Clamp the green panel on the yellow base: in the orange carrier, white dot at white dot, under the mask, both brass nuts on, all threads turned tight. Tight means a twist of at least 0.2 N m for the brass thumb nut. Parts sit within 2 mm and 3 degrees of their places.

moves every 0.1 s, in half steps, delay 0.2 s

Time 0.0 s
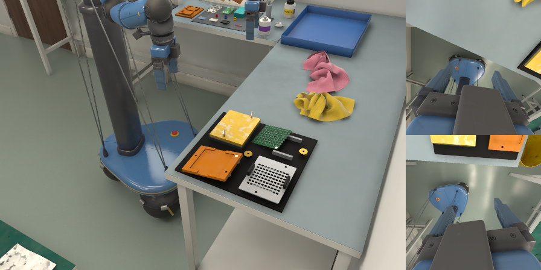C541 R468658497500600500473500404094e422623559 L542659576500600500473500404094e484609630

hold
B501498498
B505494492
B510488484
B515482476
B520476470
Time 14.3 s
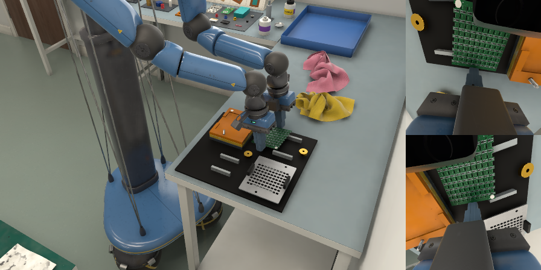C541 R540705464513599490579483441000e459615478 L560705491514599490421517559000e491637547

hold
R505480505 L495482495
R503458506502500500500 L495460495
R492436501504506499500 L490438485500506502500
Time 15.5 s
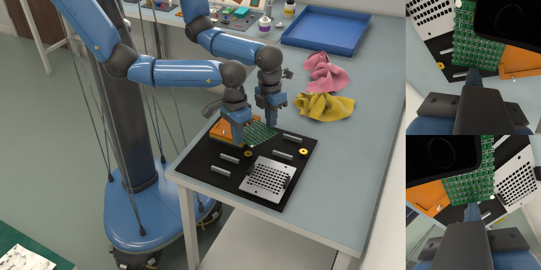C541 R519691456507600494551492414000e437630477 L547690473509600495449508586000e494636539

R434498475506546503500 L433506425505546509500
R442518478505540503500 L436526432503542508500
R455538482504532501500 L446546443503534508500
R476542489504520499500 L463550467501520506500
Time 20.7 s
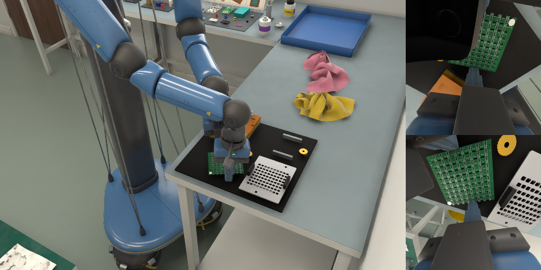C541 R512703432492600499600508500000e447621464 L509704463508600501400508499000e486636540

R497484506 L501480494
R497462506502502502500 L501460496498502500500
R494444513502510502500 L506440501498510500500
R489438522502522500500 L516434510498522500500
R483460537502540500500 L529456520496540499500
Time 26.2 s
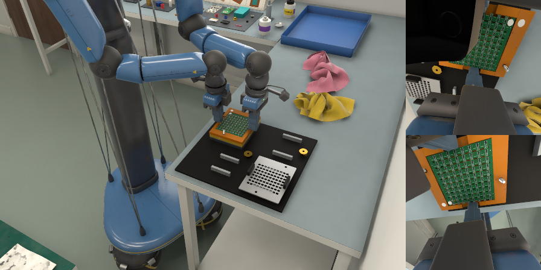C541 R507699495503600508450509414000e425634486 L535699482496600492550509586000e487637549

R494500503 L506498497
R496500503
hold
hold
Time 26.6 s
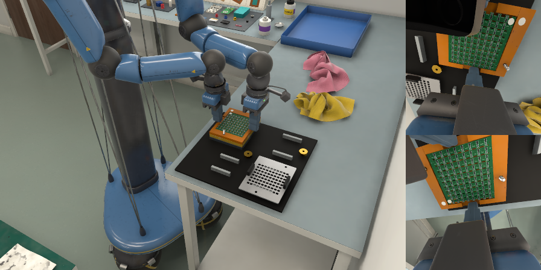C541 R506699496504600508450509414000e424634486 L536699482496600493550509586000e488637548

R500484498500498500500 L509490493500486500500
R503468490498492498528 L524480485502466502540
R515464462496470499500 L543472472505442503500
R527468432496446499500 L559468459506420503500
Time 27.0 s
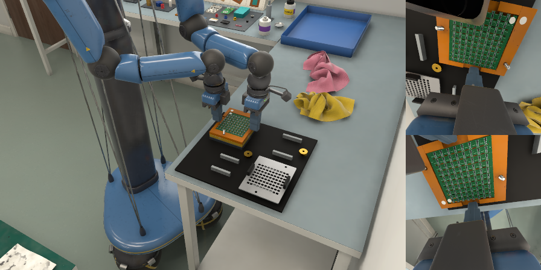C541 R506697496504600508450509414000e424635486 L537698481496600492547509588000e488637547

R538480410496430499500 L568474454508406503500
R540496397494422499500 L572484452506402503500
R542500393494418497500 L572498454506402501500
R542500395494418497500 L570508454506402499500
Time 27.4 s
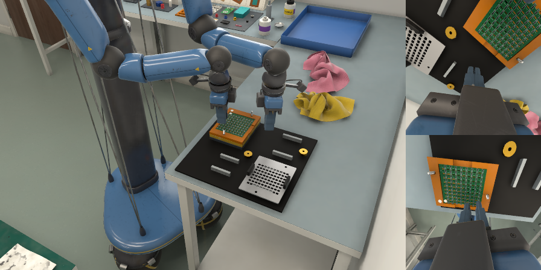C541 R511691482504600506484507401022e430633483 L549692473497600495491505600010e498634536

R542498395492416499500 L568520454506402499500
R540500397492418499500 L563528459504410499500
R539506402494422501500 L546528471502434498500
R536514410496428501500 L530522482502458498500
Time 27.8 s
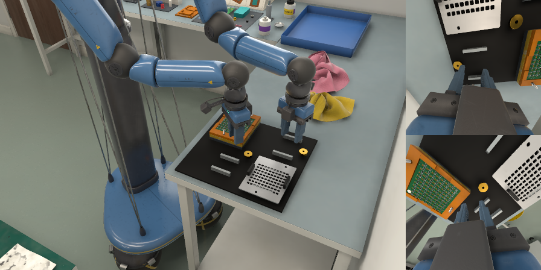C541 R521691458502600503546502411028e442627475 L564694463499600499426500567040e512626522

R525516436496448501500 L513510490500480498500
R513514462496468499500 L504500497500494498500
R504506485498484498500
R500500498
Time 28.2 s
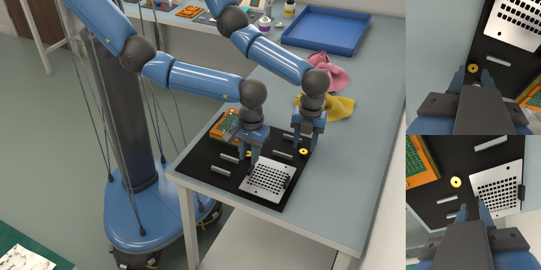C541 R528694439500600501583501445028e455617465 L572699458500600500407500536040e519620515

hold
hold
R502512498 L500512498500500502500
R502522498500500502500 L500524498
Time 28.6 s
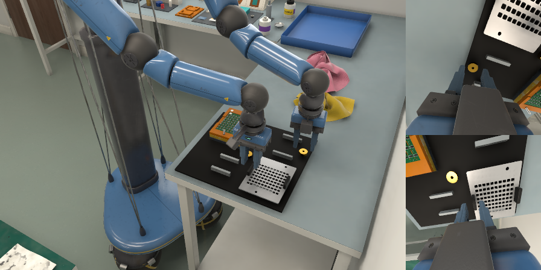C541 R529695437501600500587500451028e456615464 L572699458501600500407501536040e519620515

R500526498 L502528500
R500526500500502500472 L500526500498500500460
R500520500 L500518500
R500510502 L500510500500500500500
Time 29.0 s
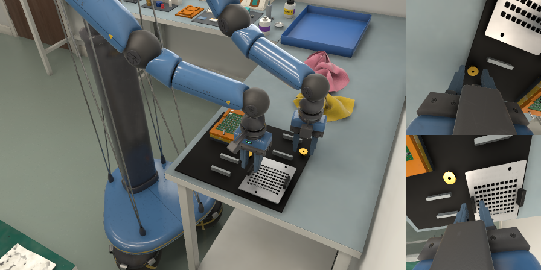C541 R529699437500600500587500451028e459612463 L572703458500600500407500536040e521618513

hold
hold
hold
hold
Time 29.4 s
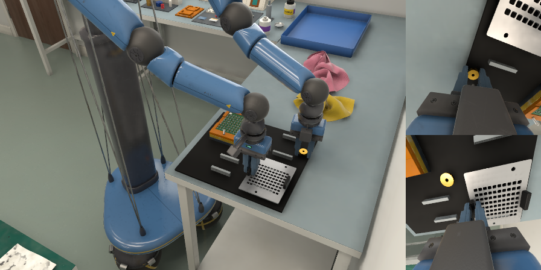C541 R529702437500600500587500450008e461611462 L572706458499600500407500536025e522616512

hold
R495490511
R490476528
R485460549
R477450568 L498498502
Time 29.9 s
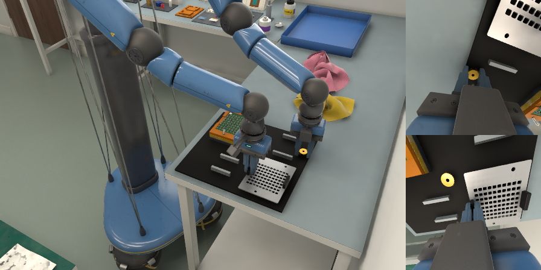C541 R529701438500600500587500450007e459612463 L572706458499600500407499536024e522616512

R471454581 L495484509500492500500
R468466589 L488466518500480500500
R472480587 L480448531500466500500
R475492578 L472438544500452500500
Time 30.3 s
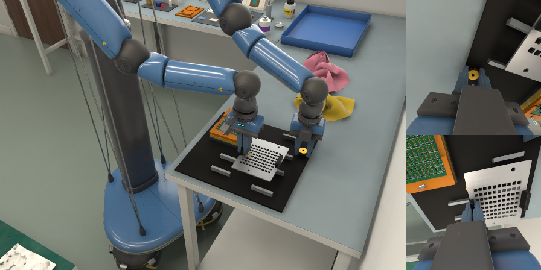C541 R524692452500600500587500450007e447624472 L572705458499600500406500534024e521618513

R474498574 L465438553500442500500
R469498585 L453454571500420502500
R469500593 L443472587500402502500
R467504596 L440486593500396502500
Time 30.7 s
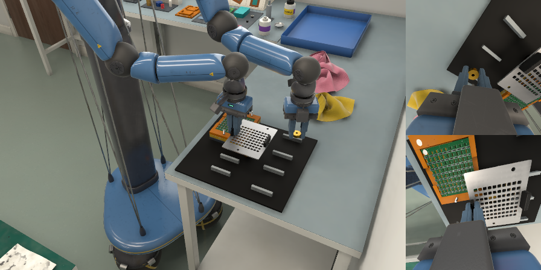C541 R518689469500600500587500450007e439629480 L566692467500600499400500500024e511628525

R470506589 L444496589500402502500
R477508566 L457500567502426502500
R485508540500500500500 L473502540502452500500
R494504517 L490502516500478500500
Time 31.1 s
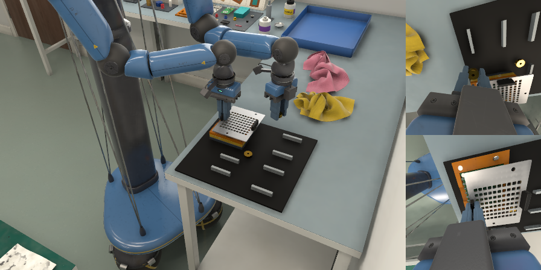C541 R511690490500600500587500450007e431632486 L554688486500600498427499432024e496636542

L498502502500494502500
R502500500
hold
hold
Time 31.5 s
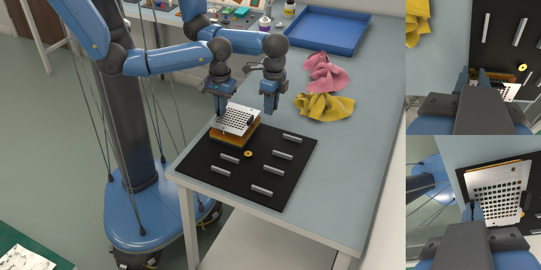C541 R509691495500600500587500450007e430633488 L550688492500600499443499418024e492637546

R500498502
R502500502500498498500
R502506502
R500512500
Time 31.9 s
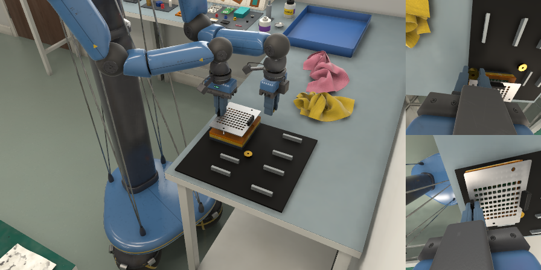C541 R509691496500600500587500450007e430633488 L550688492500600499443499418024e492637546

R500518500
R500522500
R500512500
R500504500500500500521
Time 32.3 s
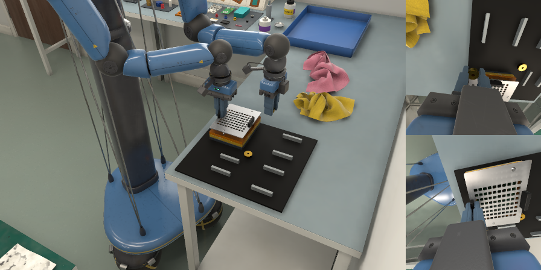C541 R510694496500600500587500451007e430633488 L550689492500600499443499418024e492637546

R500504500
R500506500
hold
hold
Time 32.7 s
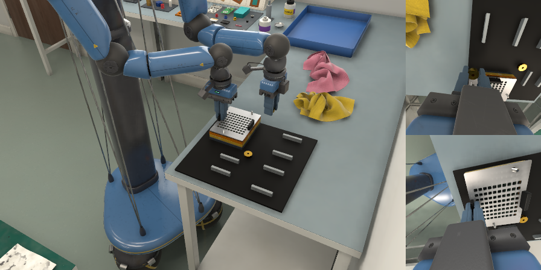C541 R510696496500600500587500451007e430633488 L550689492500600499443499418024e492637546

hold
hold
hold
R500484500
R503470495500498500512
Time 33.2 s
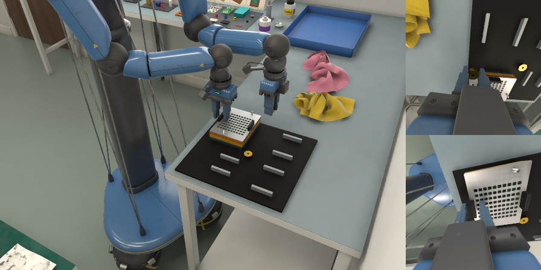C541 R510697496500600500587500451028e430633488 L550689492500600499443499418024e492637546

R517472465500486500500
R533480433500472500500
R544488413500464500500
R551496404500462500500
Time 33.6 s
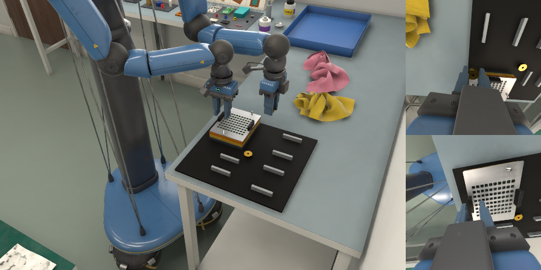C541 R511692493500600500589500455033e431632487 L550688492500600499443499418024e492637546

R551500400500460500500
R549502402498460500500
R543514415498464500500
R533526433498472498500
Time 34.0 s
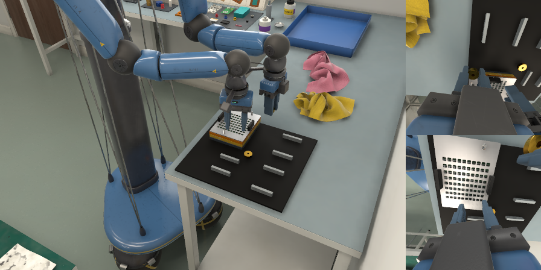C541 R522691472500600501598500482040e443627480 L550689492500600499443499418024e492637546

R519532463498484498500
R507532489
R500520500
hold
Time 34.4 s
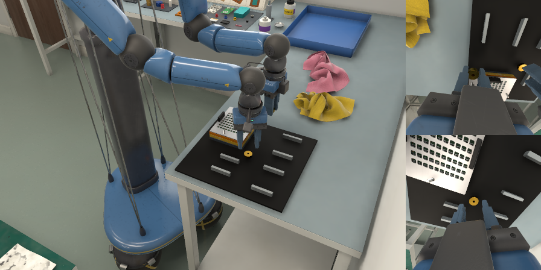C541 R529696457500600500600500503040e453620474 L550689491500600499443499418024e492637546

hold
hold
R498510500502500500500
R498522500
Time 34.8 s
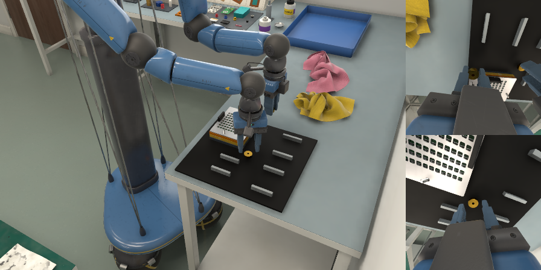C541 R529699457500600499600500504040e454619473 L550688492500600499443499418024e492637546

R500526500
R500524500500502500460
R498520500
R500512500500500500500
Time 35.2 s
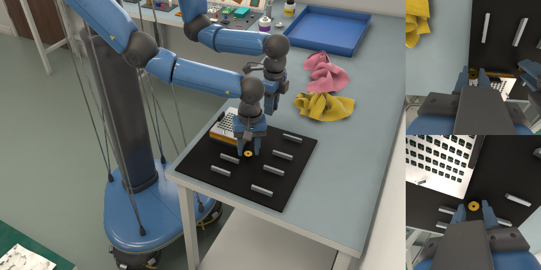C541 R529703457500600500600500504040e455618473 L550689492500600499443499418024e492637546

R500504500
hold
hold
hold
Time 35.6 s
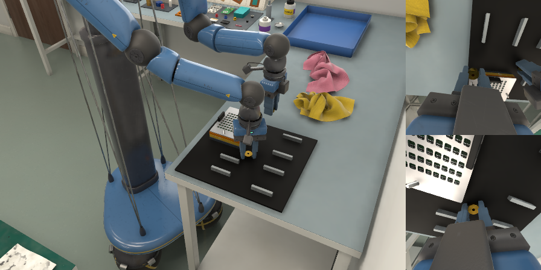C541 R529706457500600500600500503024e457617473 L550688492500600499443499418024e492637546

hold
R498480500 L487498508500486500500
R496456503500498500500 L474500514500470500500
R486436516500486500500 L457504522502454500500
R472426530500474500500 L447506528502440500500
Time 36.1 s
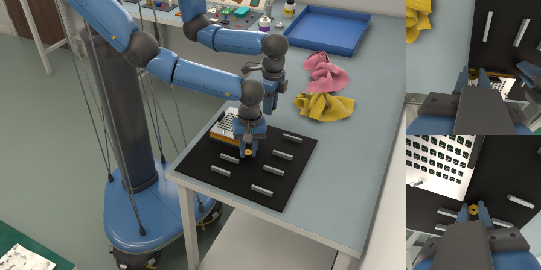C541 R529703457500600500600500503024e455618473 L548689493500600499450499414024e491637547

R452438549500458500500 L449510527500442500500
R429470572500438500500 L461514522500454500500
R428498575500436502500 L476512514500472500500
R447512556500452502500 L491504505
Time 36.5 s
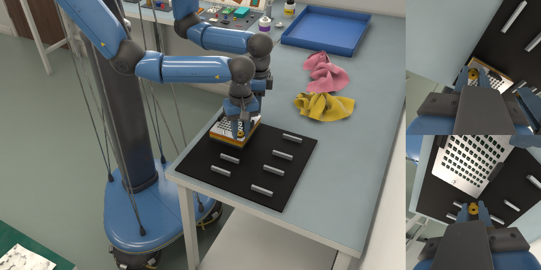C541 R521689465501600500596499528024e444626477 L538691498500600500488500401024e483638554

R472514530500472502500 L498500500500498500500
R490508512
R498502502502498500500
hold
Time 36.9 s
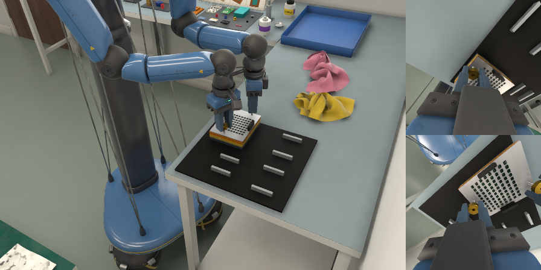C541 R511691476500600500583500556024e432632482 L536692499500600500497500400024e480638557

hold
R500500500498500500500 L498502502
R502504500 L500504502
R502508500500502500500 L500508500500502502500
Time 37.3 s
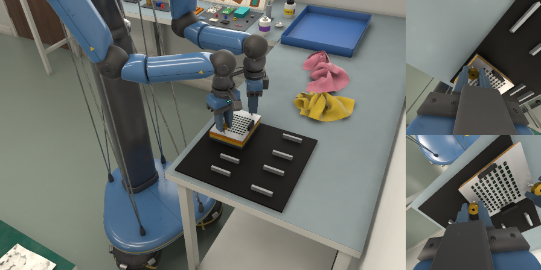C541 R511691476500600500583500556024e431632482 L536692499500600500497500400024e480638556

R502512500500504500500 L500512498500506502500
R500514500500506500500 L500514500500506500500
R500514500500506498500 L500514500500506498500
R500510500 L500510500
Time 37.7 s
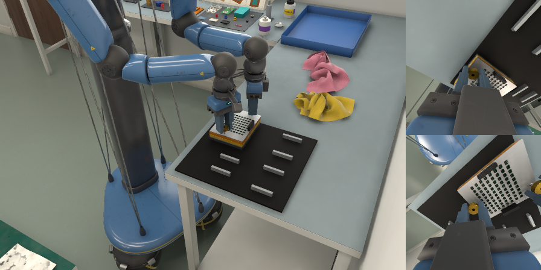C541 R511694476499600500584501555023e432632482 L536694499499600500494500400024e481638556

R500506500500502500500 L500506500500502500500
R500502500
hold
hold
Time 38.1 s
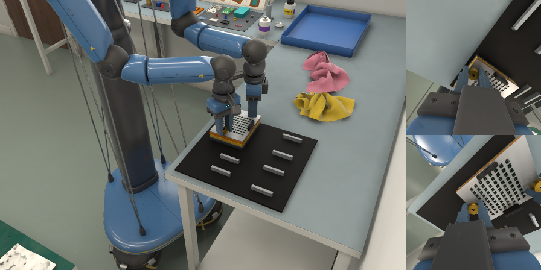C541 R511695476500600500585500553023e432632482 L536696499500600500492500400024e480638556

R500502500500544500500 L500502500500546500500
R500502500500588500500 L500502500500592500500
R500502500500602500500 L500502500500608500500
R500502500500602500500 L500502500500610500500
R500502500500604500500 L500502500500610500500
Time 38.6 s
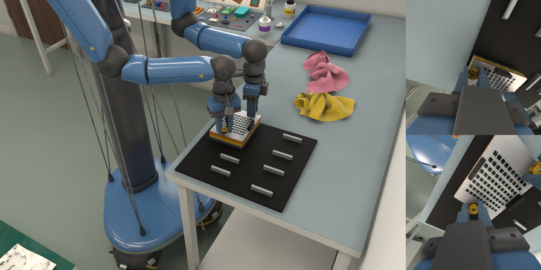C541 R511695476500600500597500523023e432632482 L536696499500600500459500409024e480638556

R500502500500604500500 L500502500500610500500
R500502500500604500500 L500502502500610500500
R500502500500604500500 L500500502500610500500
R500502500500604500500 L500500502500608500500
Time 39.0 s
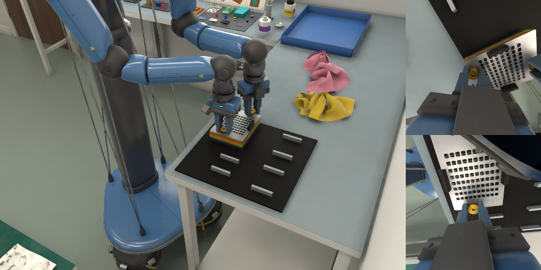C541 R511695476500600500585500447023e432632482 L536696499500600500405500469023e480638556

R500502500500604500500 L500500502500608500500
R500502500500604500500 L500500502500610498500
R500502500500604500500 L500500502500610498500
R500502500500602500500 L500500502500608500500
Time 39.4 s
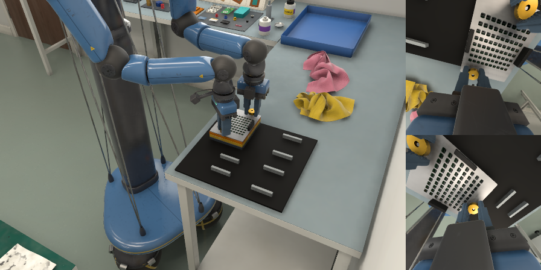C541 R511695476500600500523500403023e432632482 L536696499500600500413500550023e480638556

R500502500500602500500 L500500502500608500500
R500502500500604500500 L500500502500610498500
R500502500500600500513 L502500502500604498513
R500502500500576500500 L502500502500578500500
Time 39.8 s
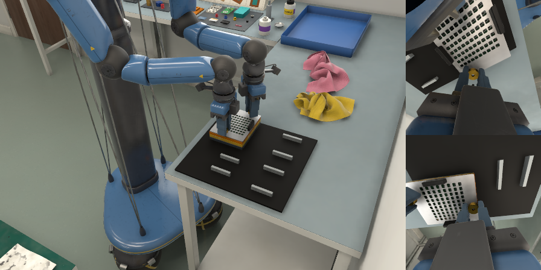C541 R511695476500600500447500415023e432632482 L535696499500600500479500598023e480638557

R500502500500540500500 L502500500500540500500
R500502500500480500500 L502500500500478500500
R500502500500426500500 L500500500500420500500
R500500500500402500500 L500498500500394500500
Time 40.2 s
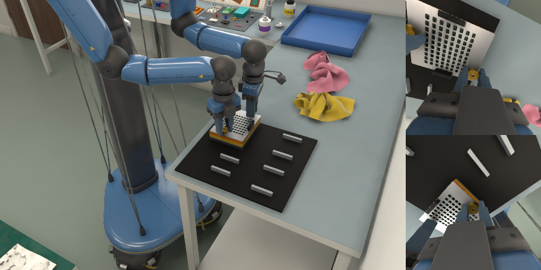C541 R511696476500600500411500455033e432632482 L535696499500600500535500593033e480638557

R498500500500398500500 L500498500500390500500
R498500500500396500500 L500498500500392500500
R500500500500396500500 L500500500500392500500
R500498500500398500500 L500500500500392500500
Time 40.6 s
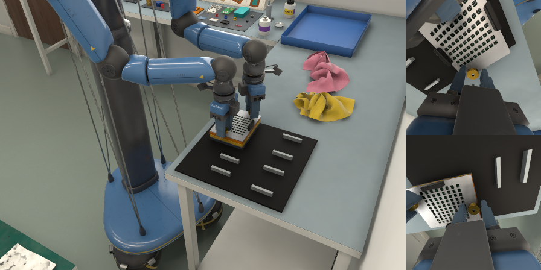C541 R511696476500600500457500410036e432632482 L536696499500600500466500594036e480638557

R500498500500398500500 L500500500500390500500
R500500500500398500500 L500500500500390500500
R500500500500398500500 L500500500500392500500
R500500500500398500500 L500500500500392500500
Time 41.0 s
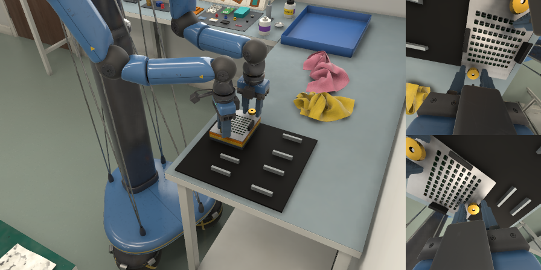C541 R511696476500600500534500406036e432632482 L536696499500600500407500538036e480638557

R500500500500398500500 L500498500500392502500
R500498500500398500500 L500498500500392502500
R500498500500398500500 L500500500500390500500
R500500500500398500500 L500500500500390500500
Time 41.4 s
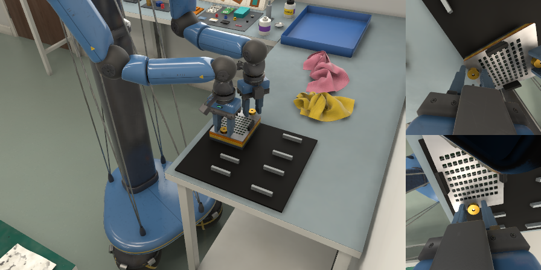C541 R511696476500600500590500457036e432632482 L536696499500600500410500457036e480638557

R500500500500402500464 L498500500500396500464
R500500500500424500500 L500500500500422500500
R500500500500462500500 L500500500500462500500
R500500500500528500500 L500500500500528500500
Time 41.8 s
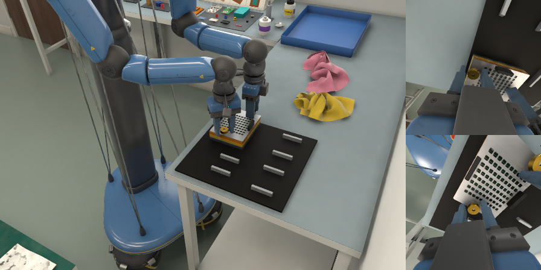C541 R511696476499600500595501533036e432632482 L536696499500600500470500405036e480638557

R500498500500588500500 L500500500500588500500
R500498500500612500500 L500500500500612500500
R500498500500616498500 L500498500500616500500
R500498500500618498500 L498498500500618500500
